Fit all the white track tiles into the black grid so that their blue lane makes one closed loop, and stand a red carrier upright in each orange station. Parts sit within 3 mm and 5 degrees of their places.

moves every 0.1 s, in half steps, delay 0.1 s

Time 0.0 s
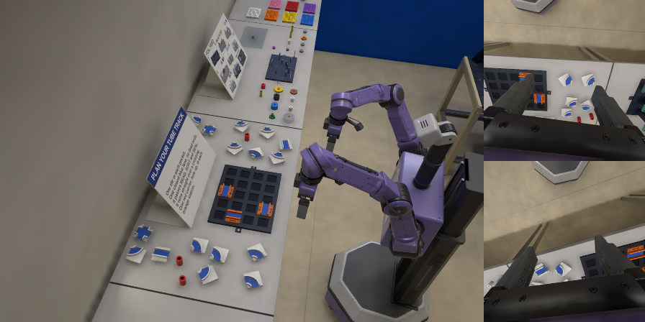C547 R602805562500600500469500405094e666776610 L562777464500600500469500405094e633767464

hold
R500496500 L500496500
R500490500e500490500 L500488500e500490500
R500478500e500478500 L500478500e500476500
R500464500e500462502 L500464500e502460500
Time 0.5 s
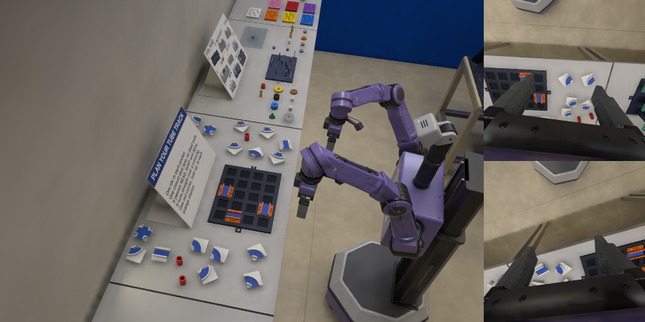C547 R602803562500600500468500405094e666774609 L562776464500600500468500405094e633766464

R502452500e500452500 L502452500e500452500
R502440500e502446496 L500440500e494452498
R500434500e502444494 L500434500e494450502
R500434500e502442494 L500434500e496448502
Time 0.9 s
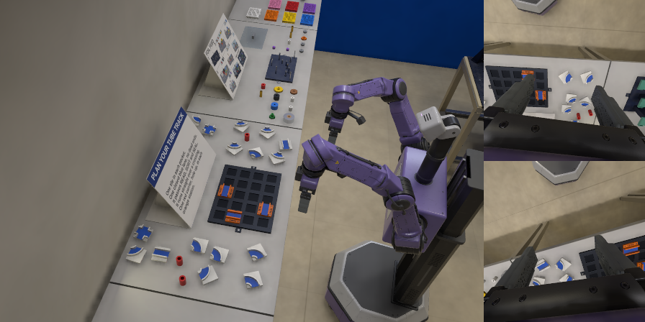C547 R602794562500600500468500405094e667765609 L562766464500600500468500405094e632758464

R500442500e500444498 L500440500e500444502
R500442500e500444500 L500440500e500444500
R500444500e500444500 L500442500e500444500
R500442500e500444500 L498442500e500444500
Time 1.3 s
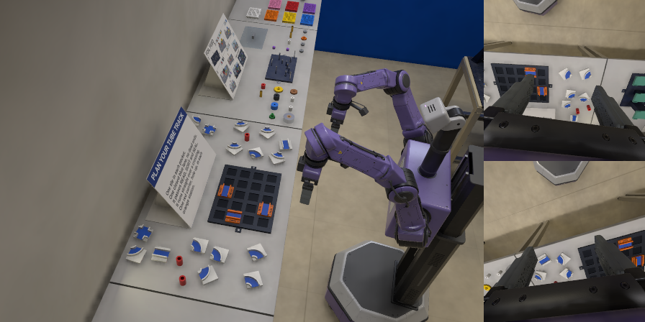C547 R602783562500600500469500405094e667755609 L562756464499600500468500405094e632748464

R500444500e500444500 L500444500e500444500
R500442500e502444500 L500440500e500444500
R500442500e502444500 L500440500e500444500
R500444500e502444500 L500442500e500444500
